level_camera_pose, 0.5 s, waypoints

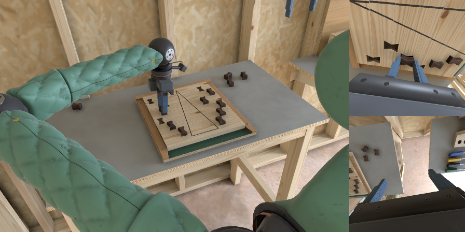R 463 362 1103, 0 100 0, 90 0 44, 110. L -79 584 826, -6 100 -7, 34 -4 -94, 33. Camera 641, -4 61 79, 100 6 0
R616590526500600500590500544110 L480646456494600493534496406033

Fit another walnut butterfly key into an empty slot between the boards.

R616591526 L481647457495600495534497406023
